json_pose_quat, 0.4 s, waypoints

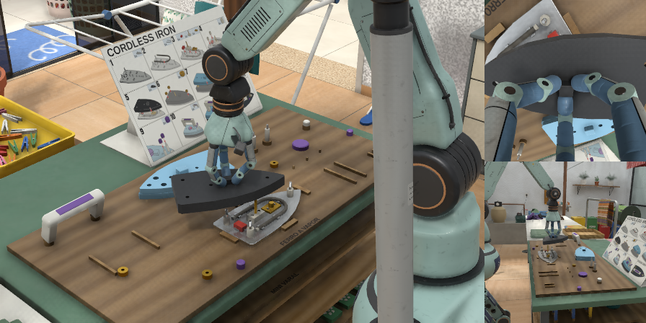R 391 47 130, 1 0 -100, 90 44 1, 14, tips 0 -14 146, 13 9 146, -13 8 146. Base. Camera -476 990 912, 57 -65 -50, -75 -66 0
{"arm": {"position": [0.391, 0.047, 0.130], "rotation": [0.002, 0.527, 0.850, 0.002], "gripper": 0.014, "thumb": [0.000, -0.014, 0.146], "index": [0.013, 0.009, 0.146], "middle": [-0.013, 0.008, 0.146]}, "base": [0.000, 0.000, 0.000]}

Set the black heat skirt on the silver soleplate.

{"arm": {"position": [0.359, -0.023, 0.117], "rotation": [0.003, 0.300, 0.954, -0.002], "gripper": 0.000, "thumb": [0.000, -0.001, 0.139], "index": [-0.004, -0.003, 0.135], "middle": [0.002, -0.001, 0.137]}}
